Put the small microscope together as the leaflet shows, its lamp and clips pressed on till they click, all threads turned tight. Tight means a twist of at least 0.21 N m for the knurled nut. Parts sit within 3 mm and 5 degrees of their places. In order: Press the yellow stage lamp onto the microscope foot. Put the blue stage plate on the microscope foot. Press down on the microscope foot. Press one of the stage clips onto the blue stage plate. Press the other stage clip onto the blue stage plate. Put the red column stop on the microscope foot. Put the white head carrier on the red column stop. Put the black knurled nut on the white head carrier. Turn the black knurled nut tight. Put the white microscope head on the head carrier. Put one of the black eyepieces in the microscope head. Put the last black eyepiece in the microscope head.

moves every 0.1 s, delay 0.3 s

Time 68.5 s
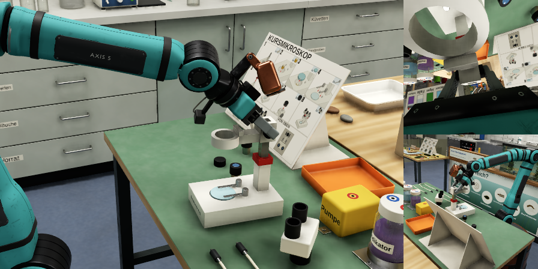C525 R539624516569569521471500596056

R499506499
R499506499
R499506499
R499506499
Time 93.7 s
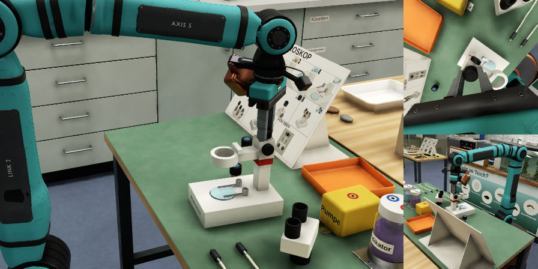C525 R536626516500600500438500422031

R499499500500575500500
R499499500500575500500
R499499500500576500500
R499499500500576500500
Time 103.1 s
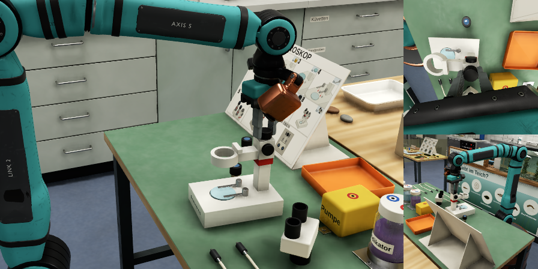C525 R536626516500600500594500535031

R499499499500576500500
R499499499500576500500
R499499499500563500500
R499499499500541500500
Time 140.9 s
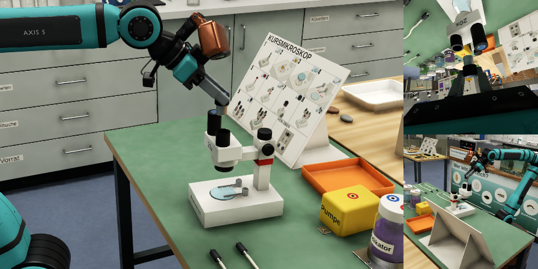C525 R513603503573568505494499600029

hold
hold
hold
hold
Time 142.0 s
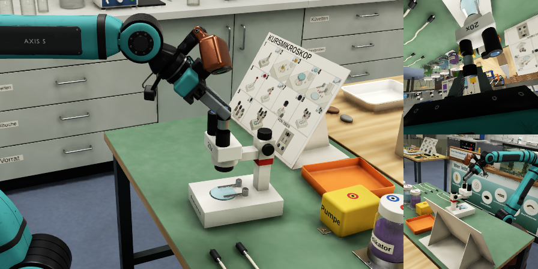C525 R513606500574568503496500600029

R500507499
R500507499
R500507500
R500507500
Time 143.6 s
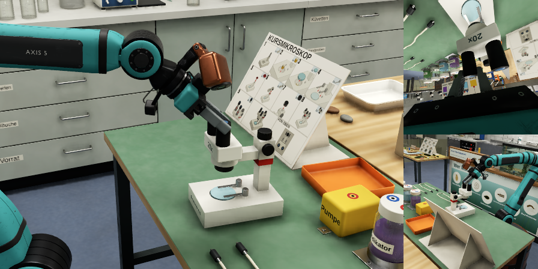C525 R514614500574567503496500600029

hold
R500499499500500500513
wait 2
R500500500
R499499500
R491492499
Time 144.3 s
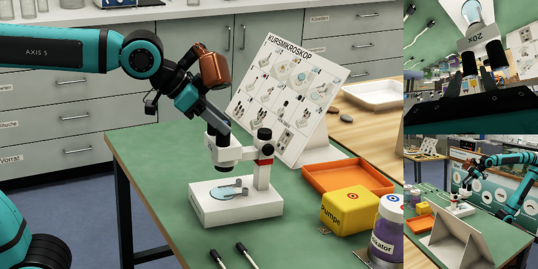C525 R514614500574567503496500600042

R479482499
R463471498
R451465497
R445463496
R444466496500500501538
R452471497
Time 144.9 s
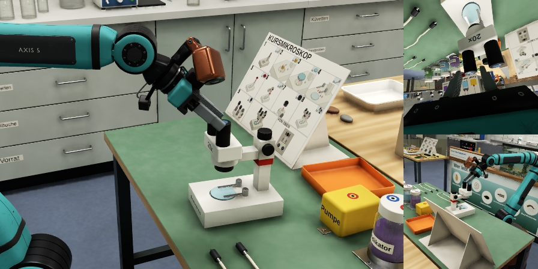C525 R507609500574567503496500600042

R464478498
R478486498
hold
hold
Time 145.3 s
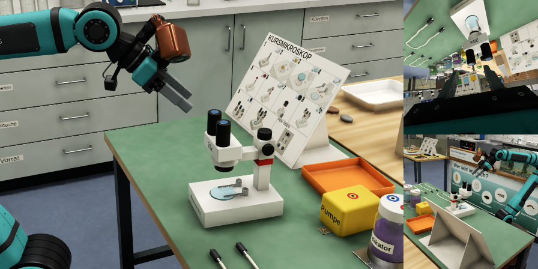C525 R490598499574567503496500600079

hold
hold
hold
hold
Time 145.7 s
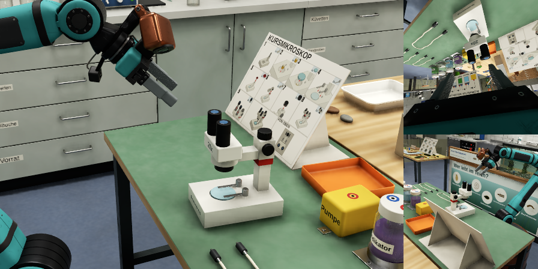C525 R486596499573568503496500600080

R502500500
hold
hold
hold
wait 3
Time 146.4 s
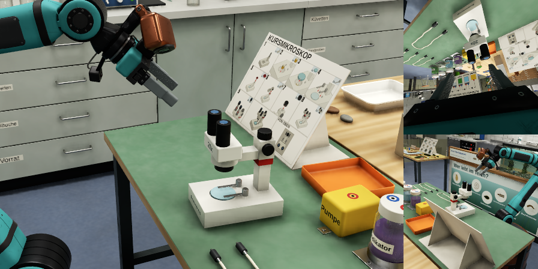C525 R486596499573568503496500600080

hold
hold
hold
hold
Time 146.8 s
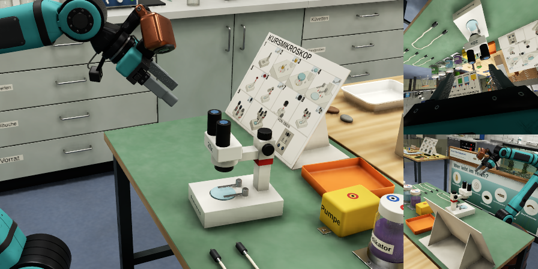C525 R486596499573568503496500600080

hold
hold
hold
hold
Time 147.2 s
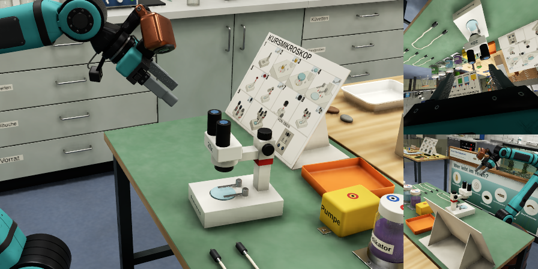C525 R486596499573568503496500600080

done
